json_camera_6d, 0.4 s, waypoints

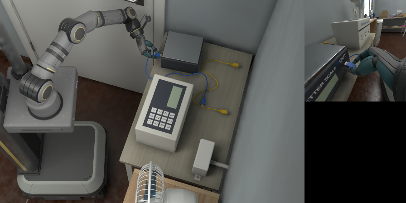R 17 -212 1979, 76 42 49, -22 88 -42, 4, tips 14 29 104, 14 52 105, 6 37 52. Base. Camera 1742, 0 -43 -90
{"arm": {"position": [0.017, -0.212, 1.979], "rotation": [0.611, -0.211, -0.763, -0.220, 0.880, -0.420], "gripper": 0.004, "thumb": [0.014, 0.029, 0.104], "index": [0.014, 0.052, 0.105], "middle": [0.006, 0.037, 0.052]}, "base": [0.000, 0.000, 0.000]}

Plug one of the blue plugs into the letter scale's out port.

{"arm": {"position": [0.021, -0.212, 1.975], "rotation": [0.611, -0.211, -0.763, -0.220, 0.881, -0.419], "gripper": 0.000, "thumb": [0.016, 0.041, 0.100], "index": [0.015, 0.039, 0.100], "middle": [0.006, 0.037, 0.052]}, "base": [0.000, 0.000, 0.000]}
